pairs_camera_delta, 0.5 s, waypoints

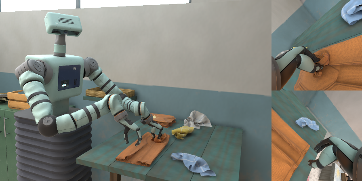R -16 236 1152, -2 99 16, 91 9 -40, 36, tips 13 15 104, 18 64 105, 3 63 105. L 118 275 1422, -2 99 16, -98 1 -19, 0, tips 13 -30 105, 18 -42 105, 4 -41 106. Base. Camera 1324, 3 -99 -16

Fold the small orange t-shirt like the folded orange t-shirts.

R: thumb thumb_x=+0 thumb_y=+0 thumb_z=+0 index index_x=+0 index_y=+1 index_z=+0 middle middle_x=+0 middle_y=+1 middle_z=+0 | L: position x=+7 y=-21 z=-6 rotation rx=+0.0 ry=+3.3 rz=+0.6 thumb thumb_x=+6 thumb_y=-39 thumb_z=-24 index index_x=-4 index_y=+27 index_z=-17 middle middle_x=+0 middle_y=+14 middle_z=-9 | base forward=+0 left=+0 turn_left=+0.0
